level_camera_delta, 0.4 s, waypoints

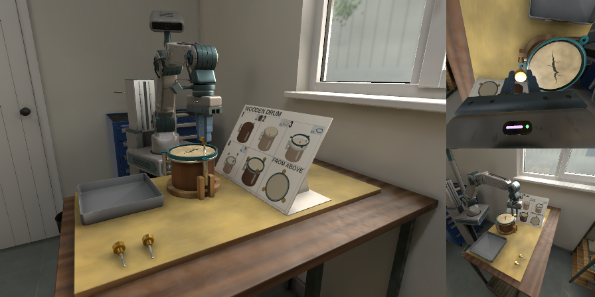R -57 172 750, 0 100 -2, -66 1 75, 24. Base. Camera 1252, 0 27 96, 100 0 0

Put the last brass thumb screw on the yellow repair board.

R486472458493579490489 B500500500
